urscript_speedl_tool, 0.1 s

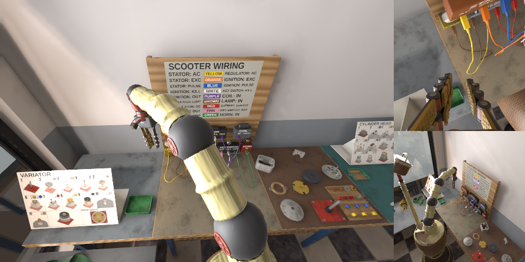R -226 580 571, 10 99 -11, 95 -13 -29, 26. Base. Camera 865, 0 65 76, 100 0 0

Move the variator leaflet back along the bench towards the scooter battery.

speedl(in_tool([-0.100, -0.116, -0.011, -0.09, -0.41, 0.49]), a=5)
rq_move(196)
set_base([0.000, 0.000, 0.00])
